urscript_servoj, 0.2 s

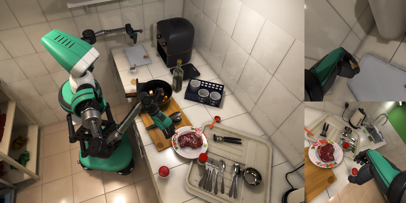R joints 122 93 -79 108 63 -109 58, 391 -532 263, -1 0 -100, 55 -84 0, 54, tips 15 12 124, 21 81 126, 4 81 126, -12 82 122, -27 84 109. L joints 109 71 -102 79 59 -77 71, 564 553 86, 0 0 -100, -51 -86 1, 2, tips 16 -35 124, 16 -61 126, 7 -44 68, -10 -41 61, -21 -41 54. Torso joints 242. Base. Camera 171 -998 1123, 20 60 -77, 93 -36 -4
servoj([2.1342, 1.6173, -1.3875, 1.8932, 1.1079, -1.9049, 1.0173]) # right
rq_move(111) # right
set_thumb([0.015, 0.012, 0.124]) # right
set_index([0.021, 0.081, 0.126]) # right
set_middle([0.004, 0.081, 0.126]) # right
set_ring([-0.012, 0.082, 0.122]) # right
set_little([-0.027, 0.084, 0.109]) # right
servoj([1.9046, 1.2326, -1.7763, 1.3781, 1.0368, -1.3423, 1.2475]) # left
rq_move(249) # left
set_thumb([0.016, -0.035, 0.124]) # left
set_index([0.016, -0.061, 0.126]) # left
set_middle([0.007, -0.044, 0.068]) # left
set_ring([-0.010, -0.041, 0.061]) # left
set_little([-0.021, -0.041, 0.054]) # left
set_torso([0.242])
set_base([0.000, 0.000, 0.0000])

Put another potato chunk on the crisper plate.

servoj([1.9182, 1.2300, -1.7642, 1.3738, 1.0401, -1.3629, 1.2322]) # left
rq_move(255) # left
set_thumb([0.016, -0.041, 0.123]) # left
set_index([0.017, -0.055, 0.124]) # left
set_ring([-0.010, -0.041, 0.060]) # left
